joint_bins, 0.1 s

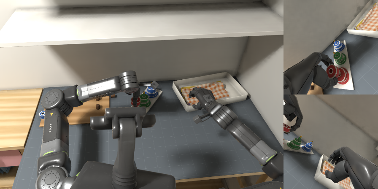R joints 99 67 -71 116 -126 33 -142, 626 -198 107, 54 30 -79, 69 38 61, 30, tips 15 24 124, 21 69 125, 4 69 125, -13 70 122, -28 72 109. L joints 116 26 -74 101 63 -101 75, 587 70 98, 0 0 -100, -99 -12 0, 40, tips 16 -18 125, 24 -73 126, 6 -73 125, -10 -43 56, -22 -42 51. Torso joints 99. Base. Camera -198 -105 855, 73 14 -67, 19 -98 1

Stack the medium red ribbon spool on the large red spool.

128 128 128 128 128 128 128 80 128 128 128 128 128 128 128 128 128 128 128 128 128 128 128 127 129 128 129 127 128 128 65 128 128 128 128 128 128 128 128 128 128 128 128 128 128 128 128 128 128 128
